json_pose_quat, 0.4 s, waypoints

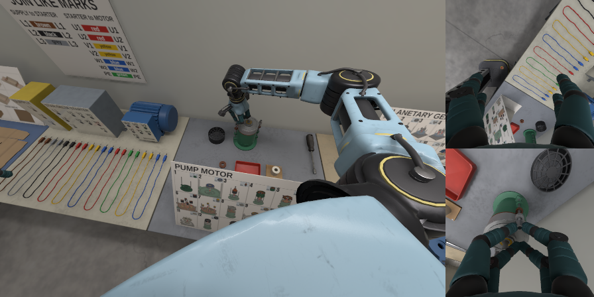R 525 -316 171, 6 -24 -97, 99 17 2, 4, tips 19 -10 129, 19 10 130, -19 5 131, -19 -5 131. L 399 383 354, 0 0 -100, 100 0 0, 112, tips 19 66 131, 19 -66 131, -19 -66 131, -19 66 131. Base. Head -26 57. Camera 117 -30 685, 48 -24 -84, -43 -90 0
{"right": {"position": [0.525, -0.316, 0.171], "rotation": [0.099, 0.641, 0.758, -0.072], "gripper": 0.004, "thumb": [0.019, -0.010, 0.129], "index": [0.019, 0.010, 0.130], "middle": [-0.019, 0.005, 0.131], "ring": [-0.019, -0.005, 0.131]}, "left": {"position": [0.399, 0.383, 0.354], "rotation": [0.001, -0.707, -0.707, 0.001], "gripper": 0.112, "thumb": [0.019, 0.066, 0.131], "index": [0.019, -0.066, 0.131], "middle": [-0.019, -0.066, 0.131], "ring": [-0.019, 0.066, 0.131]}, "base": [0.000, 0.000, 0.000], "head": [-0.450, 1.000]}

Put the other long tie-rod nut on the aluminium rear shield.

{"right": {"position": [0.525, -0.315, 0.167], "rotation": [0.099, 0.641, 0.758, -0.071], "gripper": 0.000, "thumb": [0.019, 0.006, 0.121], "index": [0.020, -0.018, 0.112], "middle": [-0.019, -0.025, 0.110], "ring": [-0.019, 0.025, 0.110]}, "head": [-0.447, 1.000]}
